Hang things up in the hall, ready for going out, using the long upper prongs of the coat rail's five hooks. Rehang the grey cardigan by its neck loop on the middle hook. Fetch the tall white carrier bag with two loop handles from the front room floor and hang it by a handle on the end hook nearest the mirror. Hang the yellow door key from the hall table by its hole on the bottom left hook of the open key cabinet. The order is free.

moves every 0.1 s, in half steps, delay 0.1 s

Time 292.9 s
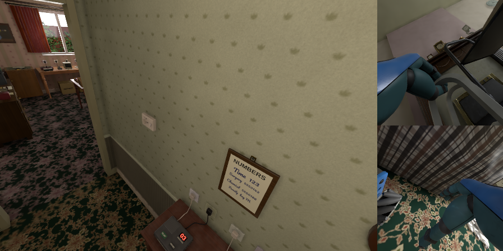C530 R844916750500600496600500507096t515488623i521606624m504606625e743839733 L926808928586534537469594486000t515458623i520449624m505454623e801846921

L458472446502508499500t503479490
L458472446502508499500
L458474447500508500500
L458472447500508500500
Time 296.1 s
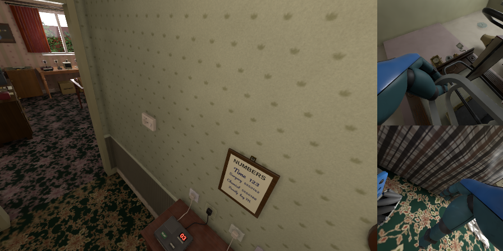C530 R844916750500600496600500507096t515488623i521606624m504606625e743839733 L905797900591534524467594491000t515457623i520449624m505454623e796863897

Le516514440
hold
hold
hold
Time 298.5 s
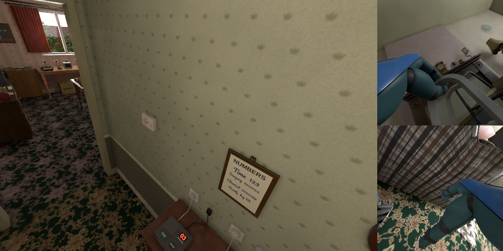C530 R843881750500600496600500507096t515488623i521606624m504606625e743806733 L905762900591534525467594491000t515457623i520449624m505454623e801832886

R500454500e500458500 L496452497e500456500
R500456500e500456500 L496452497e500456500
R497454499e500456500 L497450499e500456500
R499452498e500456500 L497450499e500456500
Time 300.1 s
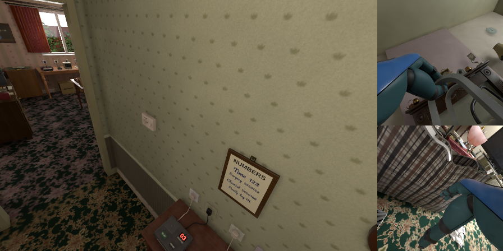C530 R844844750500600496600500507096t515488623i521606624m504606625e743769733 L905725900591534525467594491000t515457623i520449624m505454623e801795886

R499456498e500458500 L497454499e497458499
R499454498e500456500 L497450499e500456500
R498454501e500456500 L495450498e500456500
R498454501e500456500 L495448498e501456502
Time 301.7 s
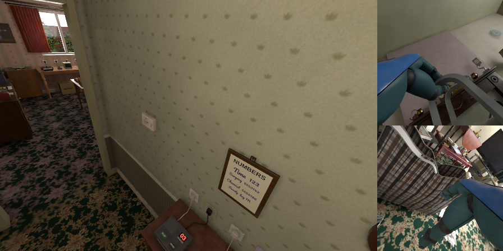C530 R844816750500600496600500507096t515488623i521606624m504606625e743739733 L905697900591534525467594491000t515457623i520449624m505454623e799766885

hold
hold
B499500500
B494500500
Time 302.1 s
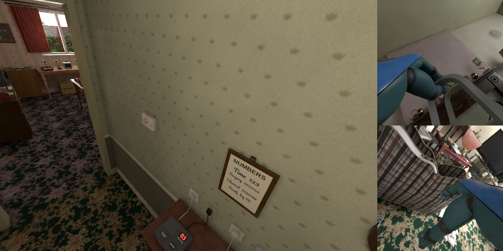C530 R844816750500600496600500507096t515488623i521606624m504606625e743739733 L905697900591534525467594491000t515457623i520449624m505454623e799766885

B486499500
B477498500
B469497500
B462496500
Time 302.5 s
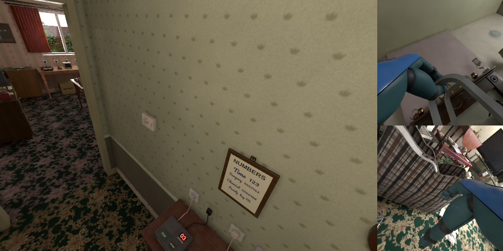C530 R839816748500600496600500507096t515488623i521606624m504606625e738739732 L901697898591535524467594491000t515457623i520449624m505454623e795766883

B455496500
B449496500
B443495500
B438495500
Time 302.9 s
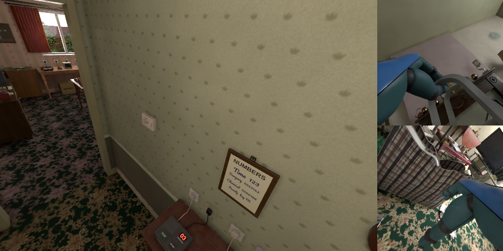C530 R822816742500600496600500507096t515488623i521606624m504606625e721739725 L883697892591534525467594491000t515457623i520449624m505454623e777766877

B433494500
B431494500
B428494500
B427494501
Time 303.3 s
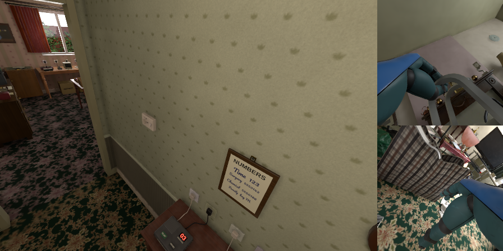C530 R796816732500600496600500507096t515488623i521606624m504606625e695739716 L857696882591534525467594491000t515457623i520449624m505454623e752766868

B426494501
B426493500
B427494500
B429494500
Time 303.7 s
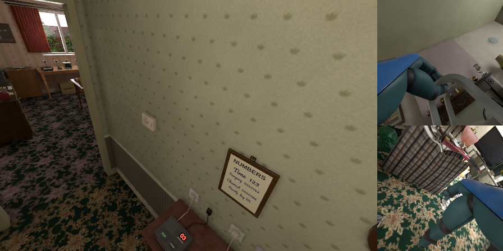C530 R767816722500600496600500507096t515488623i521606624m504606625e667739705 L828696872591534525467594491000t515457623i520449624m505454623e723766857

B433494500
B436494500
B441495500
B446496500
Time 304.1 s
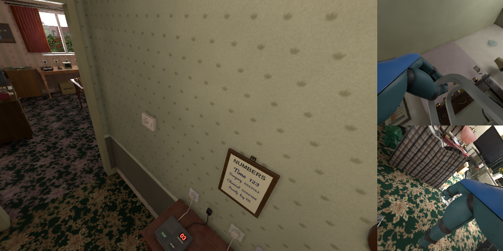C530 R740816712501600496600500507096t515488623i521606624m504606625e640739695 L801696862591534525467594491000t515457623i520449624m505454623e696766847

B453496500
B459496500
B466497500
B474498500
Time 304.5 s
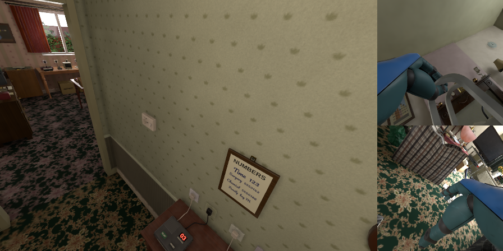C530 R721816705501600496600500507096t515488623i521606624m504606625e621739688 L782696855591534525467594491000t515457623i520449624m505454623e677766840

B482499500
B491499500
B497500501
B500502505
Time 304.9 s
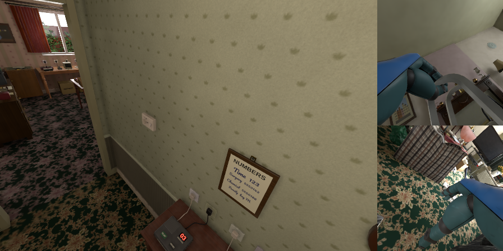C530 R713816702501600496600500507096t515488623i521606624m504606625e613739686 L774696852591534525467594491000t515457623i520449624m505454623e669766837

B499504511
B499506517
B498508523
B497511529
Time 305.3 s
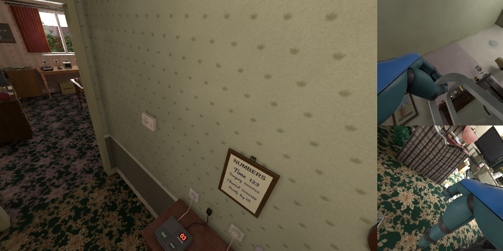C530 R715816705500600496599500510096t515488623i521606624m504606625e614739686 L772696856590534527467594490000t515457623i520449624m505454623e666766839

B496513534
B496515540
B495516545
B494518551
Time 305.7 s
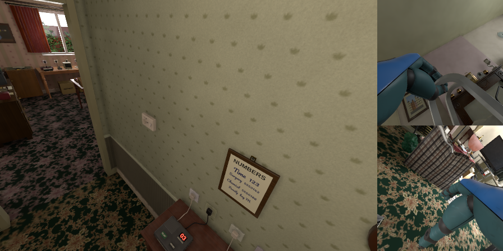C530 R717816717501600496598500520096t515488623i521606624m504606625e619739688 L759696873587534536468594487000t515457623i520449624m505454623e656766846

B493519556
B493521560
B493523564
B492524568
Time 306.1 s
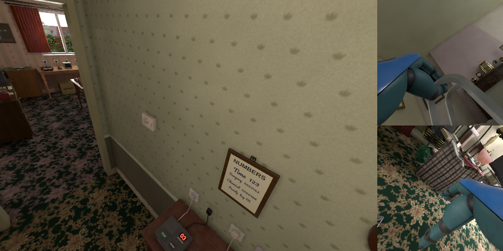C530 R718816736501600496594500535096t515488623i521606624m504606625e626739692 L735696897580534549471594482000t515457623i520449624m505454623e637766854

B491525572
B491527575
B491528579
B490529581
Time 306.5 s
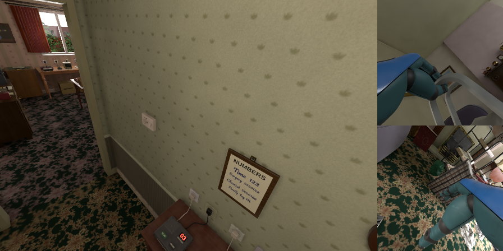C530 R715816761502600497585500553096t515488623i521606624m504606625e634739699 L698697922568534564475594476000t515457623i520449624m505454623e612766859

B490529584
B489531587
B489531587
B489531588
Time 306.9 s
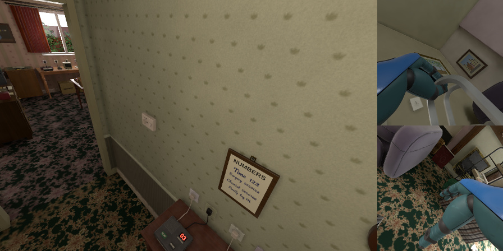C530 R705816789503600497569500572096t515488623i521606624m504606625e641739709 L650697941551534579482594471000t515457623i520449624m505454623e581766860

B489531589
L500494496 B489532590
B489531588
B489531589
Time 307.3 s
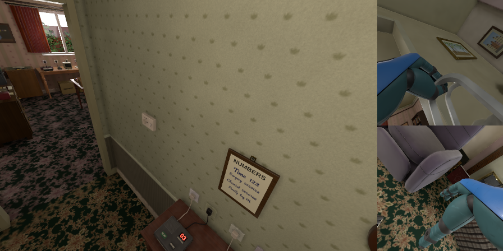C530 R687816815504600498548500587096t515488623i521606624m504606625e646739722 L595697948529534589490594467000t515457623i520449624m505454623e549766852

B489531589
B489531587
B489530586
B490530584
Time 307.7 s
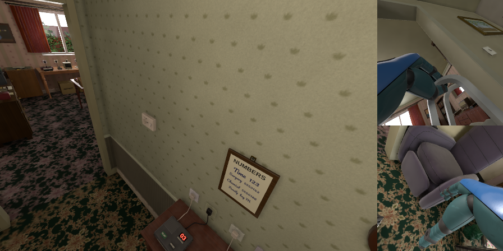C530 R663816835504600499525500597096t515488623i521606624m504606625e647739734 L540697941505534594499594466000t515457623i520449624m505454623e521766836

B490529582
B491528578
B491527576
B492525572
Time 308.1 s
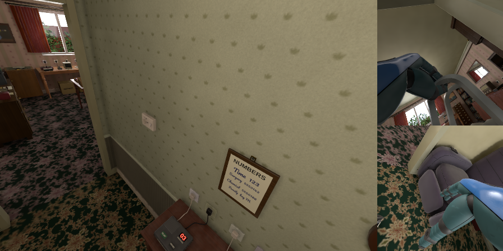C530 R638816848504600500501500600096t515488623i521606624m504606625e646739747 L493697922483534592507594466000t515457623i520449624m505454623e499766815

B492524569
B492523565
B493522560
B494519554
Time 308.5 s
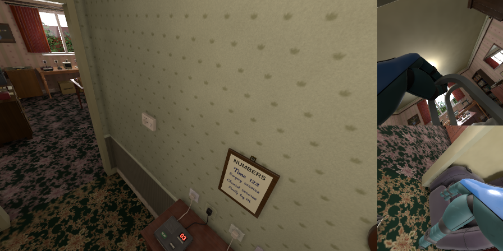C530 R614816854504600501481500598096t515488623i521606624m504606625e642739756 L458697897465534587513594468000t515457623i520449624m505454623e485766794

B494518550
B495516545
B496514540
B497512534
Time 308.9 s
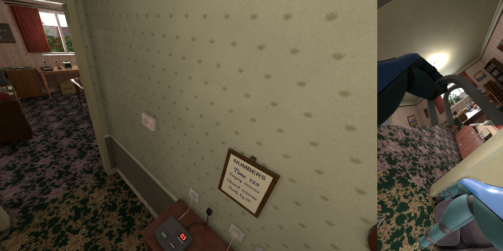C530 R596816855504600501467500594096t515488623i521606624m504606625e638739763 L435697875452534581518594471000t515457623i520449624m505454623e477766777

B497510528
B497508522
B498506517
B499504511
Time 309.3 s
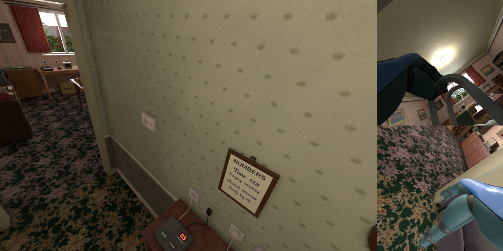C530 R585816855504600502459500591096t515488623i521606624m504606625e636739766 L423697860446534577520594472000t515457623i520449624m505454623e474766767

hold
B503500502
B509500502
B517500503
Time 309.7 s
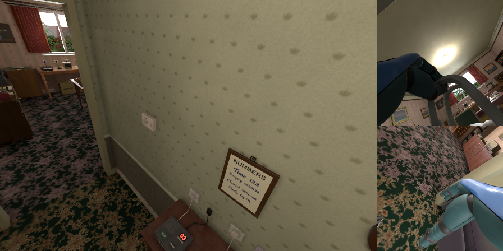C530 R583816855504600502457500590096t515488623i521606624m504606625e635739767 L421696857444534575521594473000t515457623i520449624m505454623e473766764

B525500504
B533500506
B540500507
B546500508
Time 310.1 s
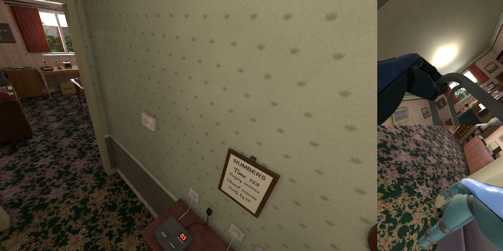C530 R576816863503600502456500590096t515488623i521606624m504606625e629739776 L415696863443534575521594473000t515457623i520449624m505454623e468766771

B551500510
B557500511
B561499512
B565499512
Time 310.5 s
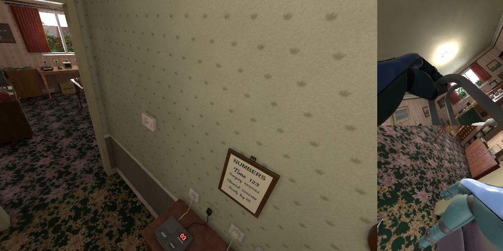C530 R561816880503600502453500588096t515488623i521606624m504606625e617739795 L399696876441534573522594474000t515457623i520449624m505454623e455766785

B569500513
B573500514
B574500514
B575500514
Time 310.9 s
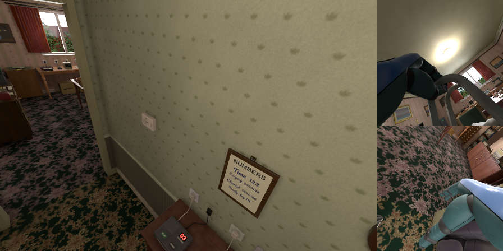C530 R540816903503600502450500587096t515488623i521606624m504606625e599739820 L379696893438534571523594474000t515457623i520449624m505454623e437766804

B575501514
B576500514
B574500514
B572500514
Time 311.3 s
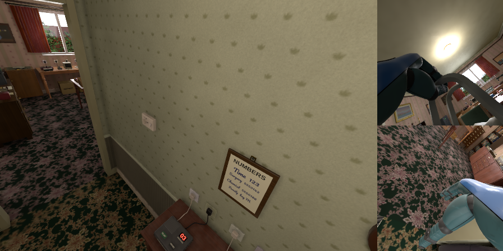C530 R515816928503600502446500584096t515488623i521606624m504606625e577739847 L354696910435534568524594475000t515457623i520449624m505454623e417766825

B569500513
B565500512
B561500511
B556500511
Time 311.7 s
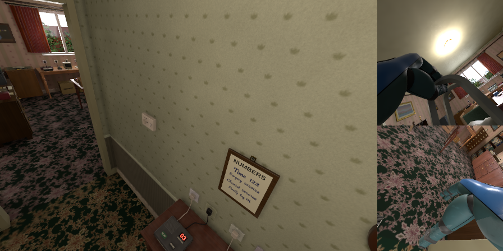C530 R491816949503600502443500582096t515488623i521606624m504606625e557739871 L331697926433534566525594476000t515457623i520449624m505454623e397766842

B551500510
B545500509
B538500507
B531499506
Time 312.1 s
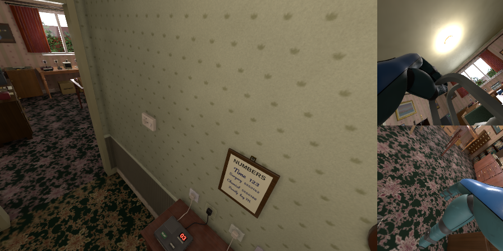C530 R473816965503600502441500581096t515488623i521606624m504606625e541739888 L314697937431534564526594477000t515457623i520449624m505454623e382766855

B523500504
B516500503
B509500502
B504500501
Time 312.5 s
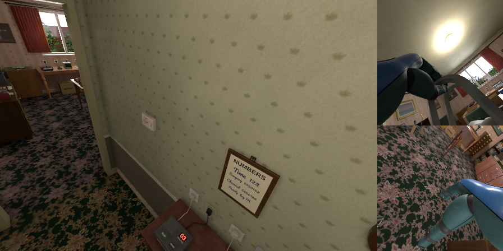C530 R464816972503600502440500580096t515488623i521606624m504606625e533739896 L305697942430534563526594477000t515457623i520449624m505454623e375766861

B503500502
B506500504
Li500512495 B511500507
B515500509
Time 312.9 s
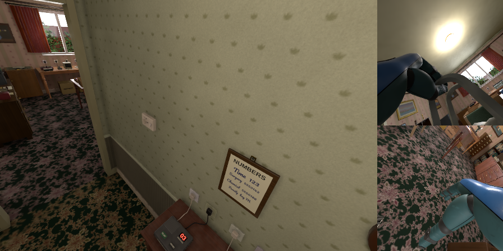C530 R462816973503600503439500579096t515488623i521606624m504606625e531739898 L304696942430534562526594478000t515457623i520449624m505454623e373766862

B519500511
B522501514
B526501516
B529501518
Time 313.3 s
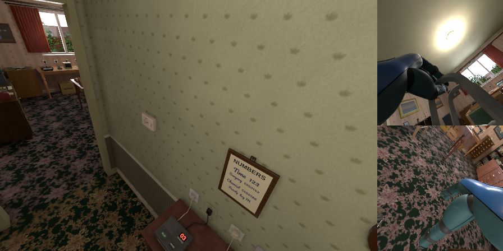C530 R454816979503600503437500577096t515488623i521606624m504606625e525739906 L296696942428534560527594478000t516457622i523450624m505454623e368766865

Lt503478490 B533501520
B536501523
B540501525
B543501527
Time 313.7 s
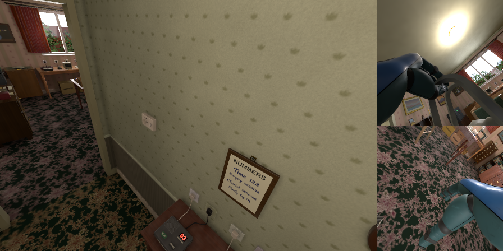C530 R438816987503600503432500574096t515488623i521606624m504606625e513739918 L282696942424534556528594480000t516456623i523450624m505454623e359766868

B546502529
Lm500506497 B549502531
B553502532
Lt504478489 B555502534
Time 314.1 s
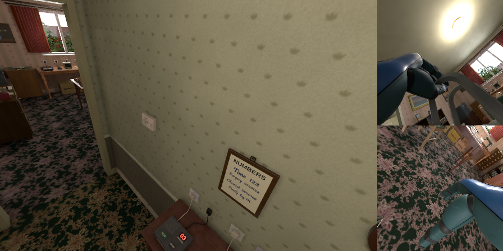C530 R414816997502600503426500568096t515488623i521606624m504606625e495739935 L264696939420534549529594482000t516456623i523449624m505454623e346766872

Li496512494 B558503536
B560503538
Li498513494 B562503539
B565503540
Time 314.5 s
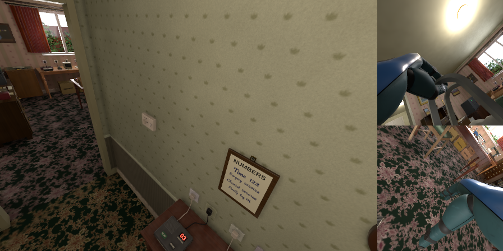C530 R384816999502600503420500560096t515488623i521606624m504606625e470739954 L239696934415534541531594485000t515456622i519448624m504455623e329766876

B568503541
B569503543
B571504544
B573504545
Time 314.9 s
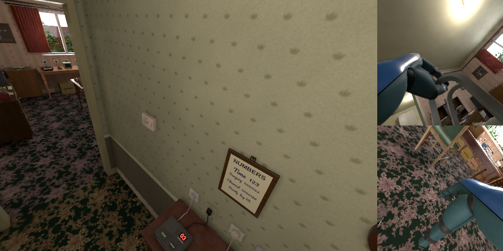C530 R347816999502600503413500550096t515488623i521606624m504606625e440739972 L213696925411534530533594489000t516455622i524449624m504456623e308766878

B574504546
Lt504479490 B575504547
B577504548
Lm501505497 B577504548
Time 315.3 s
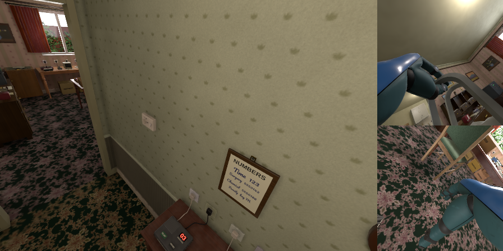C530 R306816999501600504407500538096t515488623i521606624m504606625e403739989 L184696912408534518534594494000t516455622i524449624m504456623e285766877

B578504549
B578505549
B580505550
B580505550
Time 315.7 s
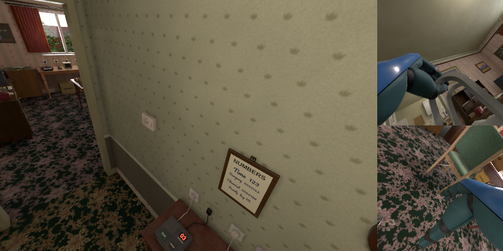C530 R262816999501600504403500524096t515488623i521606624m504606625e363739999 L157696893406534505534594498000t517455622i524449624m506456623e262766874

B579504549
B580504550
B579504550
Lt504478489 B579505549
